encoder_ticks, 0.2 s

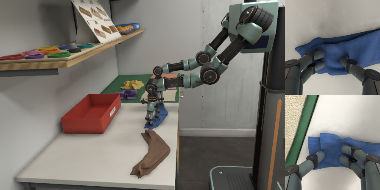R joints 35 -5 48 3 -80 -116, 594 -157 21, 3 13 -99, -48 87 10, 31, tips 0 -25 145, 12 26 147, -12 21 147. L joints 34 -7 49 2 -80 65, 590 144 21, 4 -13 -99, -47 -88 10, 30, tips 0 24 146, 12 -24 146, -12 -22 145. Torso joints 802. Base. Camera 398 1406 630, 18 -93 -32, -98 -17 -7
2441,1988,2591,2082,1138,724,31,0,-25,145,12,26,147,-12,21,147,2430,1972,2606,2068,1136,2792,30,0,24,146,12,-24,146,-12,-22,145,802,0,0,2048

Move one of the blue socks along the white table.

2458,1988,2562,2068,1141,728,30,0,-24,145,12,22,146,-12,18,146,2448,1974,2574,2063,1140,2794,30,0,21,145,12,-23,146,-12,-24,146,802,0,0,2048
